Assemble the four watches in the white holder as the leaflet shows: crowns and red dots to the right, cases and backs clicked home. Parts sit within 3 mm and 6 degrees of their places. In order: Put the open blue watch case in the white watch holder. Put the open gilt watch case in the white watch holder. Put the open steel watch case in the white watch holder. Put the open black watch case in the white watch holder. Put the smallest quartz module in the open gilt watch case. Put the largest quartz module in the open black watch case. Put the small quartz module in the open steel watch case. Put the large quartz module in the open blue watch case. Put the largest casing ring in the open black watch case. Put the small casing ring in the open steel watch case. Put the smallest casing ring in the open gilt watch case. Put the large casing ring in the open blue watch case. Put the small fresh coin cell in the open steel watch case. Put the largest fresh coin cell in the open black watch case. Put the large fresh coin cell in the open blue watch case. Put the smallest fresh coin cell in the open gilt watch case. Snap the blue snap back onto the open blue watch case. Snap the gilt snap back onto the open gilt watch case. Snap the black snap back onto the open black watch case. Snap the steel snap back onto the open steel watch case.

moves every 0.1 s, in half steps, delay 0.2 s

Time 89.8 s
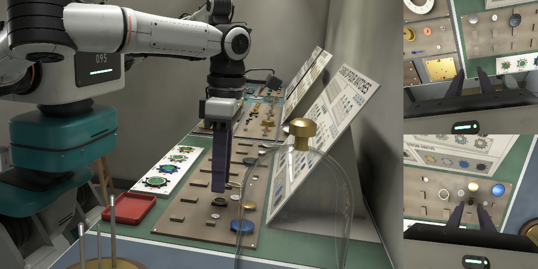C516 R512573416500600500477500403040e446502380 L513551534500600499477499403040e487503603

hold
hold
R500520500
R500538500
R500536497
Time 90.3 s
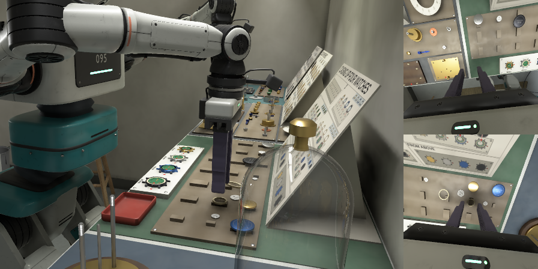C516 R512574416500600500477500403040e446502380 L514550537500600500477500403040e486503604

R500522497
R500512500
hold
hold
R500498500500500500476
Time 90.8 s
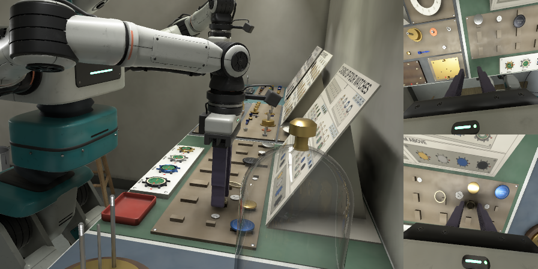C516 R512581416500600500477500403040e447505379 L514550537500600500477500403040e486503604

hold
R500500500
hold
hold
hold
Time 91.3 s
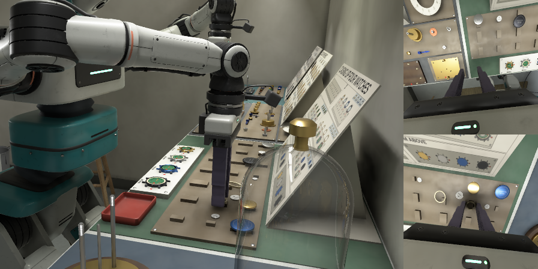C516 R512581416500600500477500403028e447505379 L514550537500600500477500403040e486503604

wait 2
R500486500
R498472504
R494472526
R487482554e510480517
R479488580e517478527
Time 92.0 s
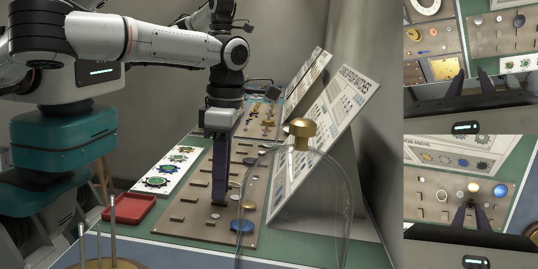C516 R512577417500600500477500403027e447504379 L514550537500600500477500403040e486503604

R475492595e525482534
R474496603e529484540
R474498603
R473500602
R474500603
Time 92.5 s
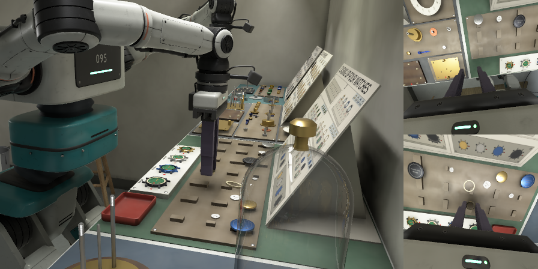C516 R506575441500600499477499403027e452499387 L514550537500600500477500403040e486503603

R474500603
R474500600e530486565
R474500600e526486570
R474500600e526492573
R475500598e523496572
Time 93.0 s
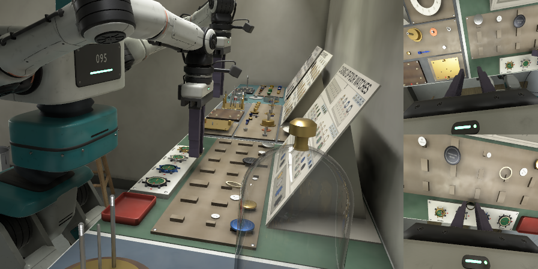C516 R499575469500600499477499403027e462495403 L514550537500600500477500403040e486503603

R478500588e518498569
R483504569e512502553
R488506548e507502537
R493510525
R498512507
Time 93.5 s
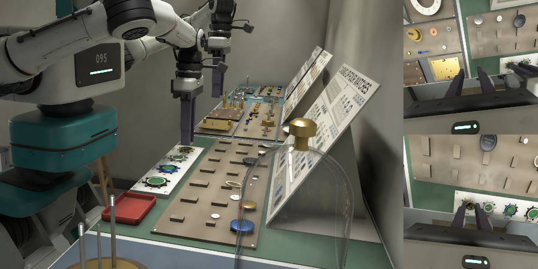C516 R493575493500600499477499403027e467494423 L514550537500600500477500403040e486503603

R500508500
hold
hold
R500508500
R500516500
R500516500
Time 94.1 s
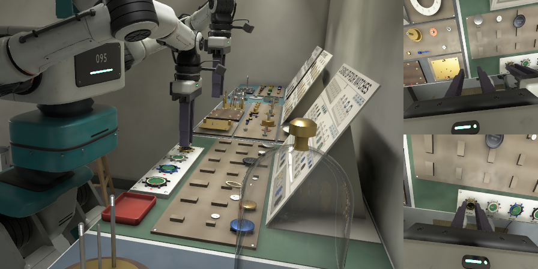C516 R493577495500600500477500403027e468495425 L514550537500600500477500403040e486503604

R500512500
R500508500
hold
hold
R500502500500500500510
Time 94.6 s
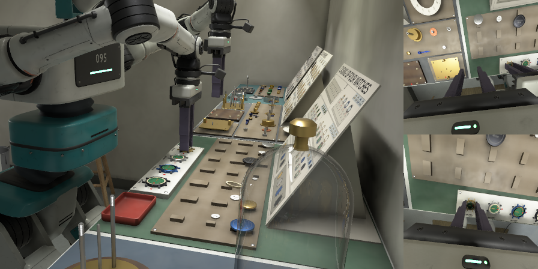C516 R493580495500600500477500403027e469496425 L514550537500600500477500403040e486503604

R500500500500500500508
hold
hold
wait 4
R500486500
R502474496500498500513
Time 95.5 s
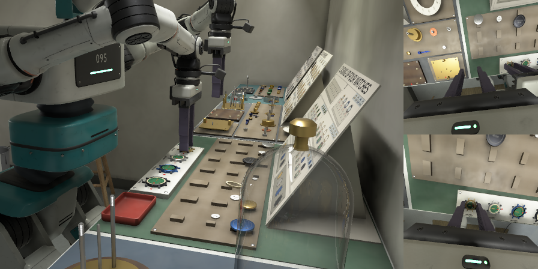C516 R493580495500600500477500403035e469496425 L514550537500600500477500403040e486503604

R514476478498492504500
R524484455498484507500
R535490435496478508500
R542492422496474508500
R546496417496474508500
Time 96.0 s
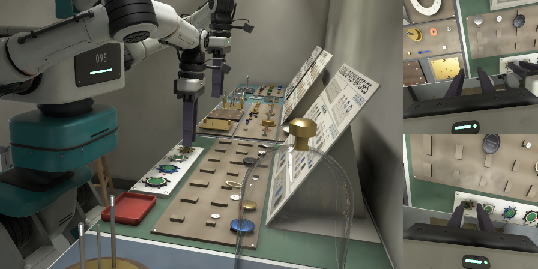C516 R495575490498600499483498401047e468496422 L514550537500600500477500403040e486503604

R548500416496474508500
R546502417494474509500
R545500415494472509500
R546500414496472508500e499512486
R546500417497474510500e500510493
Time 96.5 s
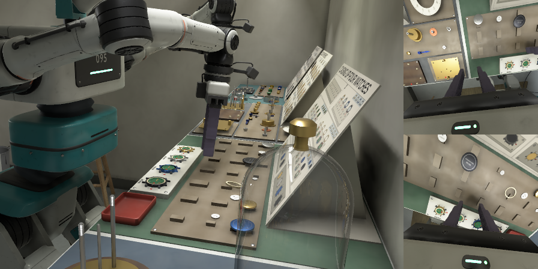C516 R508574467490599494508495400048e468501413 L514550537500600500477500403040e486503604

R544500421497476510500e503512500
R540500429499476508500
R530500443499478508500
R522498459498482507500
R511500482498490501500
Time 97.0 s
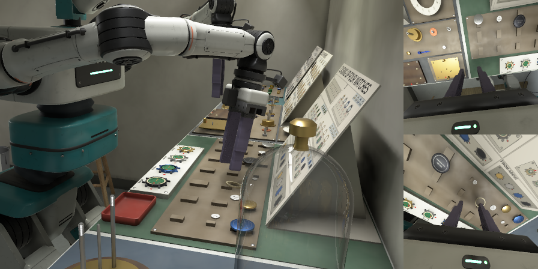C516 R519574445483598490533496406048e468505411 L514550537500600500477500403040e486503604

hold
R502500499
hold
R500500500
R498504501
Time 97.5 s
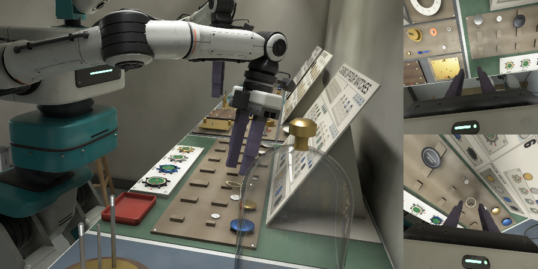C516 R522574439481597488541496409048e469506412 L514550537500600500477500403040e486503604

R496522498
R493540493
R493538493
R495524496
hold
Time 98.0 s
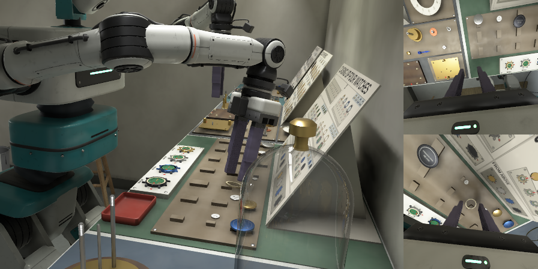C516 R521579439481597487541496409048e469508410 L514550537500600500477500403040e486503604

R500502500
R500500500500500500476
hold
hold
hold
hold
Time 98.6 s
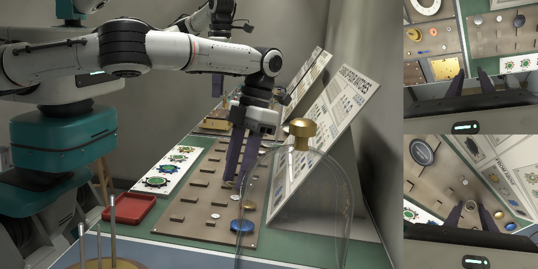C516 R521582438481597487541496409048e469510409 L514550537500600500477500403040e486503604

hold
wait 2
R500482500
R498464501
R484468509500510497500
R464482519500520493500
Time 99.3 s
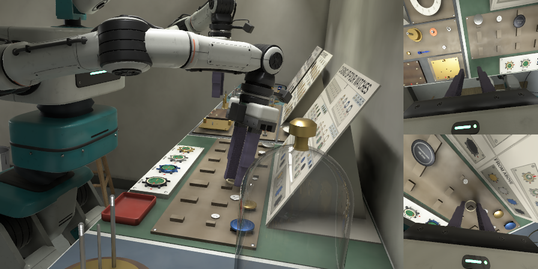C516 R521579438482597487541496409035e468509409 L514550537500600500477500403040e486503604

R446488524500526490500
R435492530502530489500e468470452
R430496533505532489500
R429498535506532491500
R430500533506532491500
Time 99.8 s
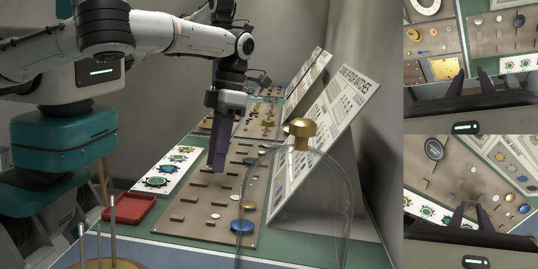C516 R508575445489599491520493402035e463502400 L514550537500600500477500403040e486503604

R432502532504532492500
R435500533504530492500
R440500529506528491500e478478484
R454502521505526494500
R467506516505522496500
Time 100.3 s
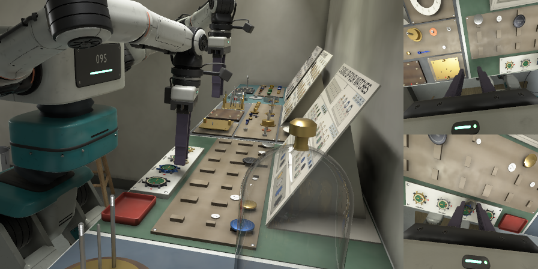C516 R489575454497600497490497401035e455497392 L514550537500600500477500403040e486503604

R484510509503512498500
R494514502
R500510500
hold
hold
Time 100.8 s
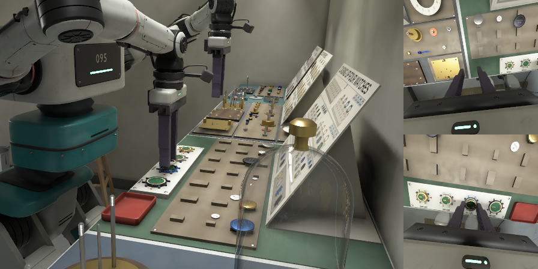C516 R483577457500600500477500403035e453495390 L514550537500600500477500403040e486503604

hold
R500508500
R500516500
R500516500
R500512500
hold
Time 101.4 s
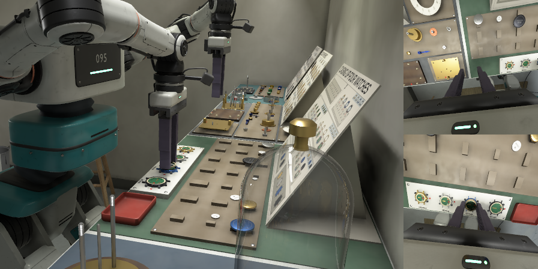C516 R484579457500600500477500403035e453496390 L514550537500600500477500403040e486503604

R500506500
hold
hold
R500502500500500500510
R500500500500500500508
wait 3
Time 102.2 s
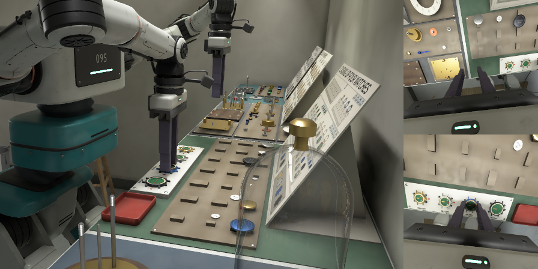C516 R484580457500600500477500403041e454497390 L514550537500600500477500403040e486503604

hold
hold
hold
R500486500
R502474496500500500478
R509476479
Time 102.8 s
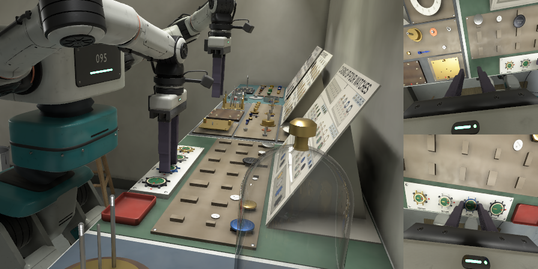C516 R484579457500600500477500403043e453497390 L514550537500600500477500403040e486503604

R521486458
R531492438e472504468
R537494426
R541496421
R540500416
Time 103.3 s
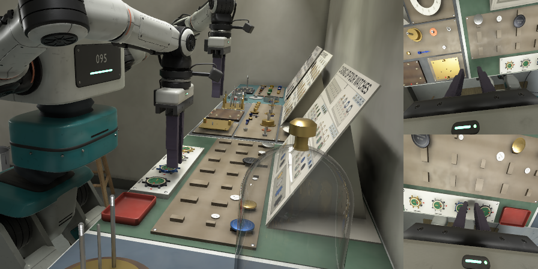C516 R489575446500600500477500403021e449496385 L514550537500600500477500403040e486503604

R540500416
R540500419
R541500421
R540500419e490506490
R538502423
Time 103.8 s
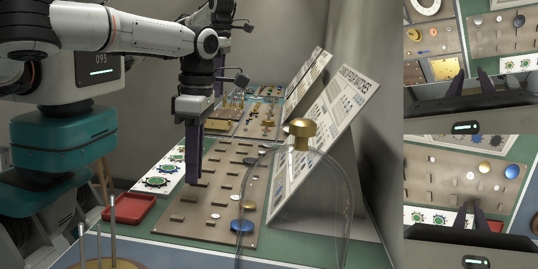C516 R500574423500600500477500403021e442501376 L514550537500600500477500403040e486503604

R535500430
R527500446
R519500461
R510500480
hold
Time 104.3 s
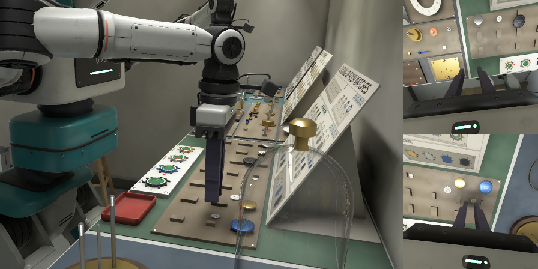C516 R509574405500600500477500403021e440504374 L514550537500600500477500403040e486503604

hold
hold
R501524502500500500503
R501546502
R500544500
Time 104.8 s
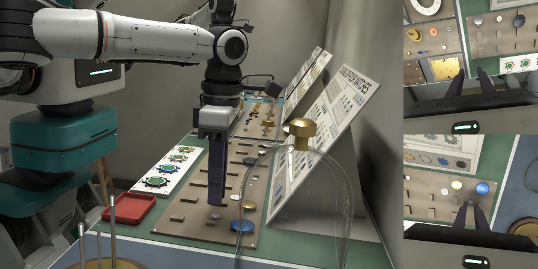C516 R510575403500600500477500403021e440504374 L514550537500600500477500403040e486503604

R499524498
R498510501
hold
hold
R502500499500500500483
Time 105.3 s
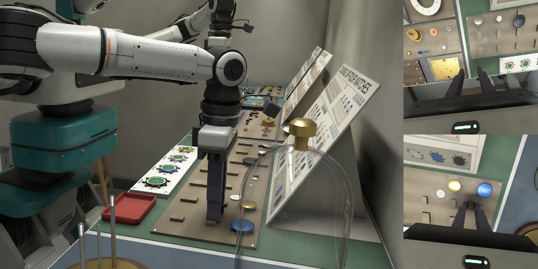C516 R509583403500600500477500403024e441508373 L514550537500600500477500403040e486503604

hold
hold
hold
hold
hold
hold
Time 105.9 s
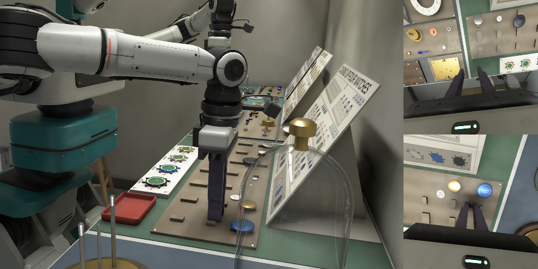C516 R510583403500600500477500403014e441508374 L514550537500600500477500403040e486503604

hold
R500478500
R498458504
R490462524e500476507
R485480551e505478511
R480488574
R473492589
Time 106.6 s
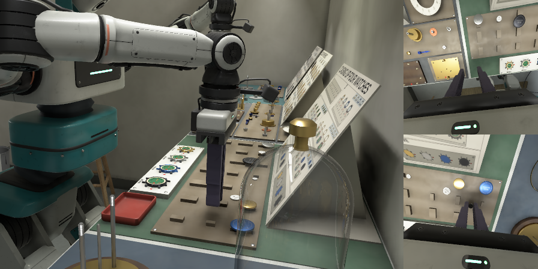C516 R508576407500600500477500403014e440504374 L514550537500600500477500403040e486503603

R471496596
R472498597
R471500596e531484536
R471500596e531482539
R471500596e532484544
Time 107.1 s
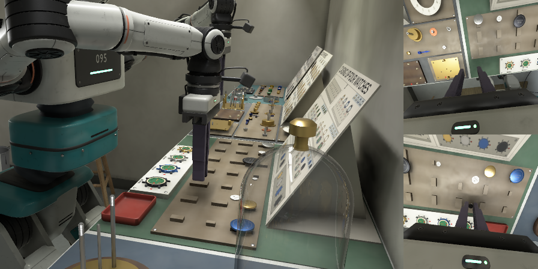C516 R501575432500600499477499403014e446500380 L514550537500600500477500403040e486503604

R472500594e535488549
R473500596e536488553
R472500594e535488559
R471500590e531488559
R476500582
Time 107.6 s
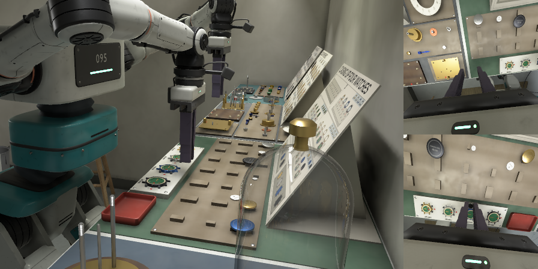C516 R494575459500600499477499403014e456496393 L514550537500600500477500403040e486503603

R481502566
R486506545
R492510523
R498512507
R502510499
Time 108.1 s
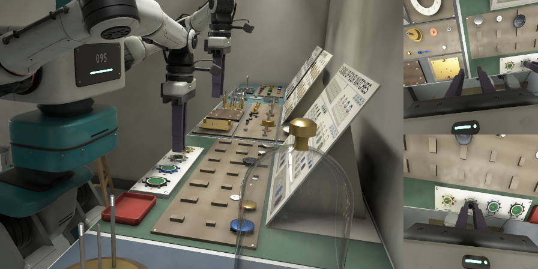C516 R488576477500600500477500403014e463494407 L514550537500600500477500403040e486503604

R502504499
hold
hold
R500508500
R502516499
R502516499
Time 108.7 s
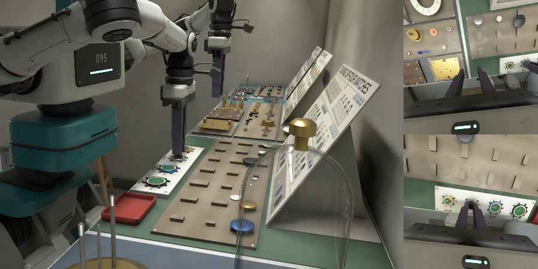C516 R488577477500600500477500403014e463495408 L514550537500600500477500403040e486503604

R500508500
R498504501
hold
hold
R500502500500500500510
R500500500500500500508
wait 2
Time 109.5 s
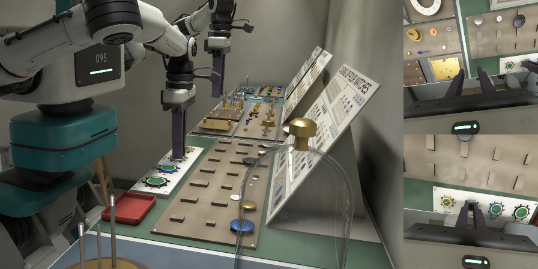C516 R489580477500600500477500403014e464496408 L514550537500600500477500403040e486503604

hold
hold
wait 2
R500486500
R500474497500500500509
R512476479
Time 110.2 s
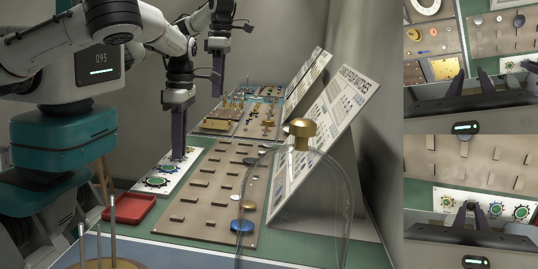C516 R489580477500600500477500403022e464496408 L514550537500600500477500403040e486503604

R527486458
R540492439
R546494424e479504458
R550498419
R551498421
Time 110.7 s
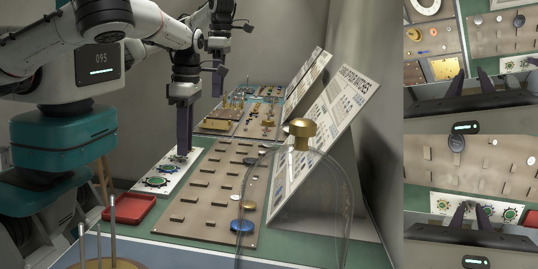C516 R494575468500600500477500403031e461496402 L514550537500600500477500403040e486503604

R550500419
R550500419
R550502422
R550500422
R546500424
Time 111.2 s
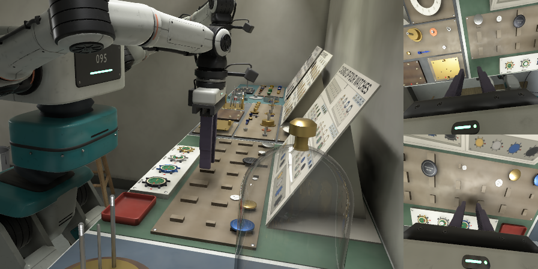C516 R507574446500600500477500403031e456499391 L514550537500600500477500403040e486503604

R543500429
R534500445e499500498
R523500464e501498502
R513500483
hold
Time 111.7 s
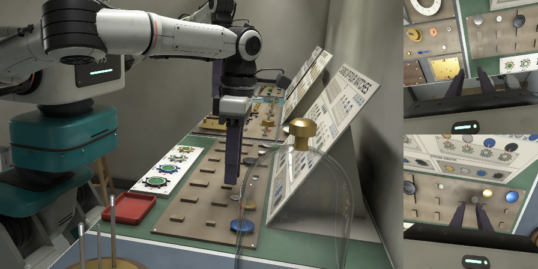C516 R519574426500600500477500403031e455503388 L514550537500600500477500403040e486503604

R502500499
hold
R500504500
R498524501
R498546501
R500542500
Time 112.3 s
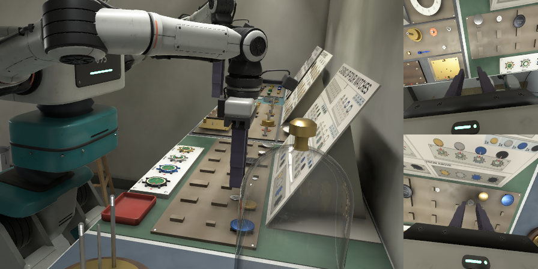C516 R521575424500600500477500403031e455503388 L514550537500600500477500403040e486503604

R502524499
R500510500
hold
hold
R500500500500500500480
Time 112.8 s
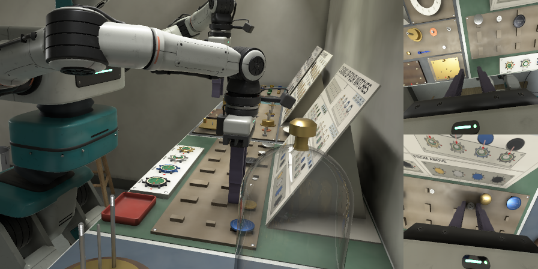C516 R521583424500600500477500403031e455507387 L514550537500600500477500403040e486503604

hold
hold
hold
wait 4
R500478500
R496458501
